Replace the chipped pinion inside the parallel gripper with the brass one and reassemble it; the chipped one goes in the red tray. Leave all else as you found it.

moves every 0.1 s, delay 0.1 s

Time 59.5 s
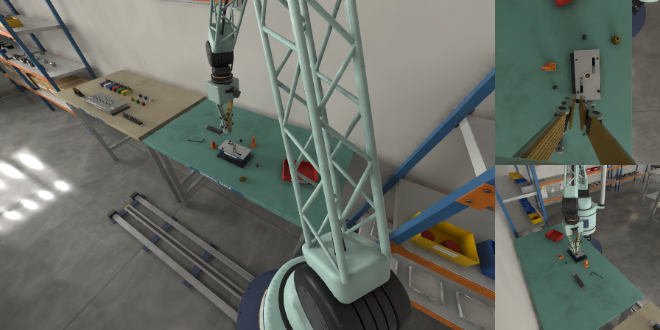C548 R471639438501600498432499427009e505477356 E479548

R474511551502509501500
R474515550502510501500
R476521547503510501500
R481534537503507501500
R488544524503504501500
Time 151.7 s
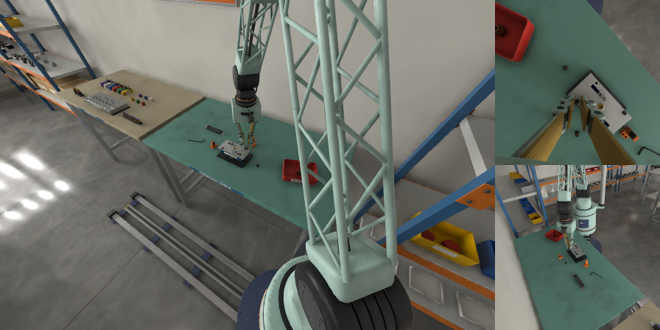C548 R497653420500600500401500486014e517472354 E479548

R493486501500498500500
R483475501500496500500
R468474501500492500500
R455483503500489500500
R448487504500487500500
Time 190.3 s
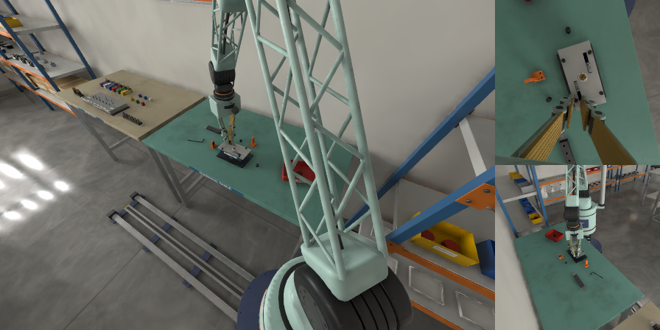C548 R474653432500600501418501443016e504480359 E479548

R501500500
R503500501499500501483
R503500501
hold
hold
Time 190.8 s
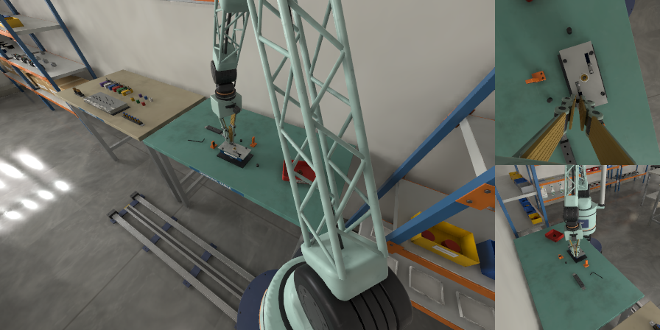C548 R475653433500600500418500443008e505481360 E479548

hold
hold
R500500500500517500500
R500500500500534500500
R500500500500534500500
R500500500500519500500
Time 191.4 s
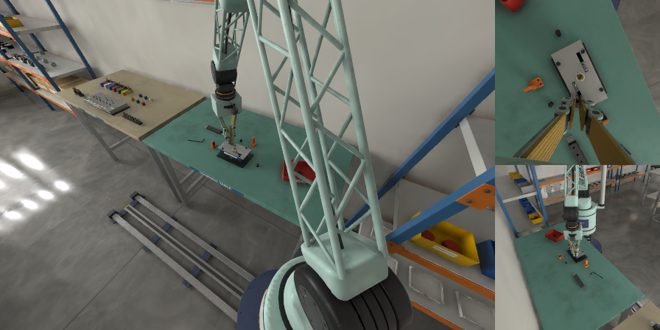C548 R475653433500600500404500471008e505481360 E479548

hold
hold
R500500501500517500500
R500500501500533500500
R500500500500534500500
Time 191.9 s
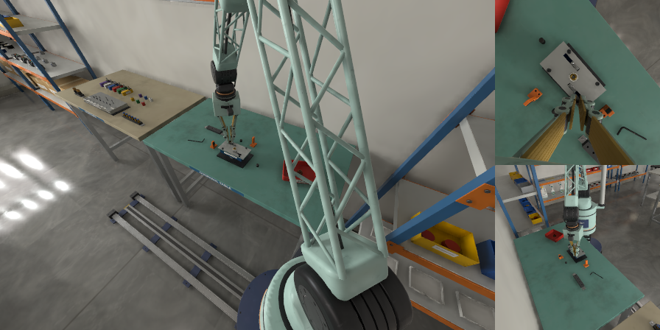C548 R475653433500600500400500490008e505481360 E479548

R500499500500518500500
hold
R500500500500501500500
hold
hold
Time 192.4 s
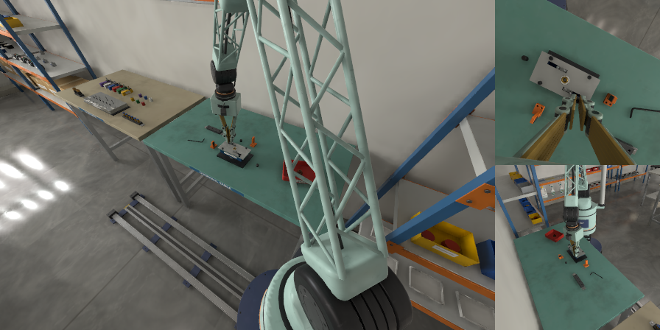C548 R475653433500600500402500522007e505481360 E479548

R500500500500516500500
R500500500500533500500
R500500500500534500500
R500500500500519500500
R500500500500507500500
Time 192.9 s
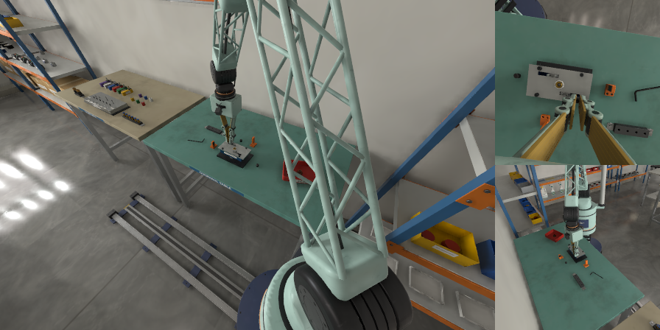C548 R475653433500600500416500554008e504481360 E479548

hold
hold
R500500500500500500510
R500500500500500500507
hold
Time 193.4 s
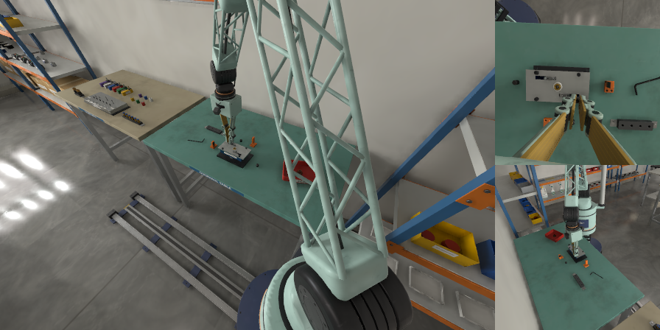C548 R475653433500600500419500559016e504481360 E479548

hold
hold
hold
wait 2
R495489500500499500512
R487481501
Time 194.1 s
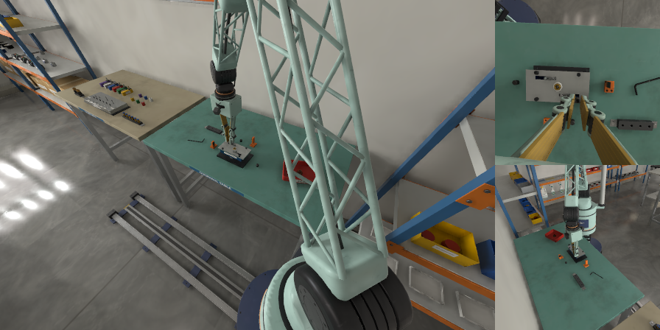C548 R475653433500600500419500559015e504481360 E479548

R473484502500497500500
R461497504500496500500
R456504505499495500500
R458505504500495500500
R469509503500497501500
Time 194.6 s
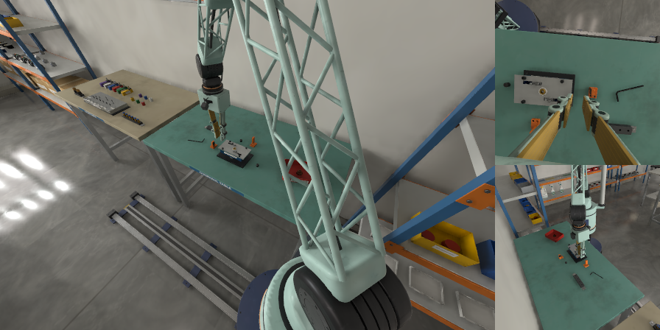C548 R458648435501600500415501553027e494483358 E479548

R480512501500498501500
R492509501
hold
R501499500501500502500
hold
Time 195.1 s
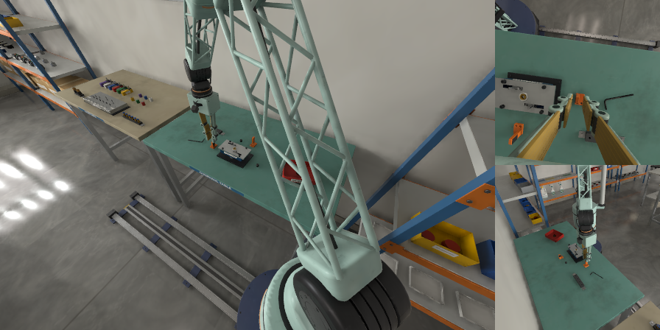C548 R450652435501600499414501551027e490487360 E479548

hold
R500510500
R500519500
R500522500500499500500
R500516499
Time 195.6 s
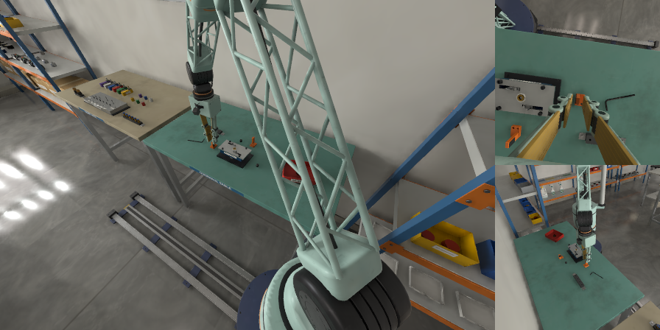C549 R450657435500600500414500551027e490489362 E479548

R501510499
R500504500
hold
R500499500500500500480
hold
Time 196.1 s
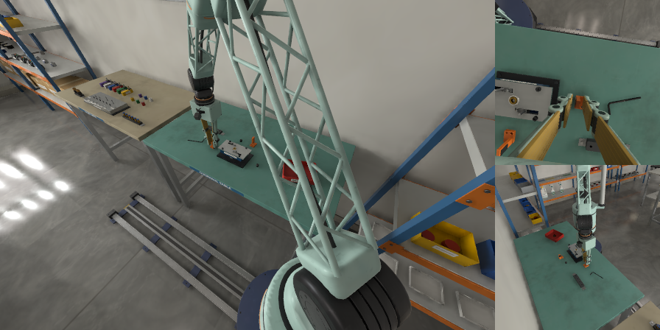C548 R450660435500600500414500550027e489490364 E479548

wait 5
R500500500500500500497
R500500500500500500497
R500500500500500500497
R500500500500500500497
R500500500500500500497
R500500500500500500497
R500500500500500500497
R500500500500500500497
R500500500500500500497
R500500500500500500497
R500500500500500500497
R500498500500500500497
R500486500500500500497
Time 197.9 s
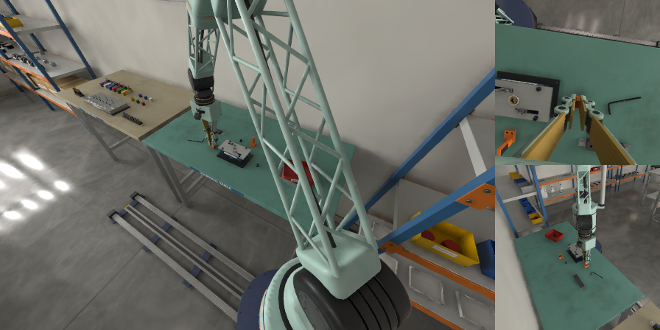C548 R450660435500600500414500550010e489490363 E479548

R501473500500500500497
R510464498500500500497
R520464495500500500497
R532469492500501500497
R539476490
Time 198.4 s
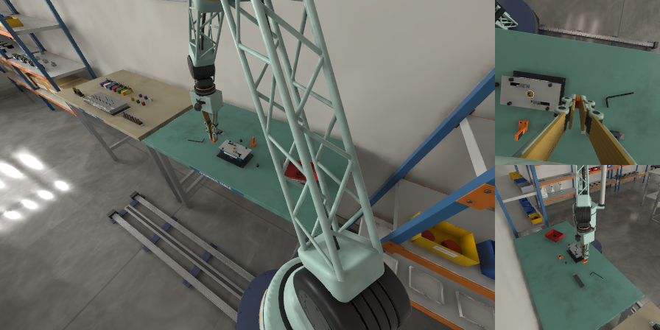C548 R456645434499600501414499550010e498479355 E479548

R543480490
R543480490
R543484490498500498497
R540491490498500498497
R526505494499500498497
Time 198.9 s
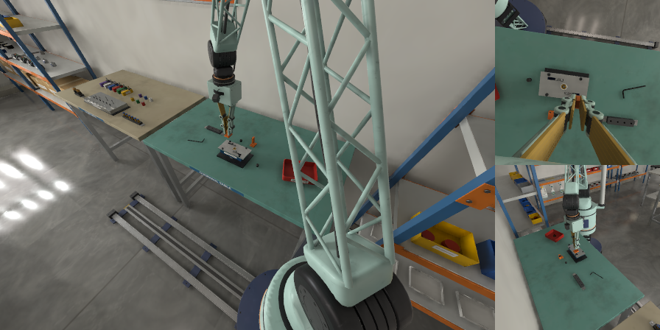C548 R478635428499600501414498551010e512469347 E479548

R512516497
R503515500
R501506500
R500499500500500500497
hold
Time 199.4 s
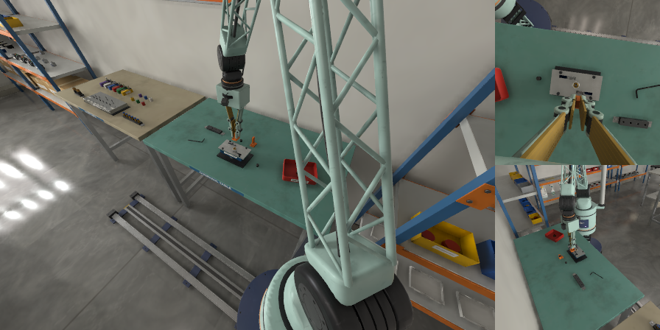C548 R484639427500600500414500551010e512471350 E479548

R500498500
R500488500
R499479498500500500497
R494480490500500500497
R488492482500500500500
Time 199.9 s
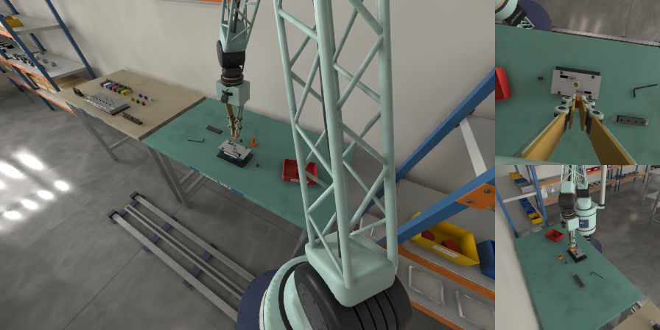C548 R483633427500600500414500551010e513467345 E479548

R488512482
R492526488
R497529495
R500520498
R500510500
